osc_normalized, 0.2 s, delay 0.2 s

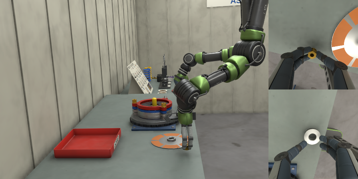R 420 -292 61, -8 -2 -100, -96 -25 9, 33, tips 0 -26 145, 12 25 147, -12 25 147. L 428 423 36, -1 9 -100, 13 -99 -9, 9, tips 0 14 143, 12 -13 145, -12 -13 146. Base. Camera 462 1613 519, 13 -97 -20, -99 -12 -6

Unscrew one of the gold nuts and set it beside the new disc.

[0.000, 0.000, 0.000, 0.000, 0.000, 0.000, 0.46, 0.000, 0.000, 0.000, 0.000, 0.000, 0.000, 0.000, 0.000, 0.000, 0.000, -0.005, -0.004, 0.000, 0.000, 0.000, 1.00, 0.000, 0.000, 0.000, 0.000, 0.000, 0.000, 0.000, 0.000, 0.000, 0.000, 0.000, 0.000]
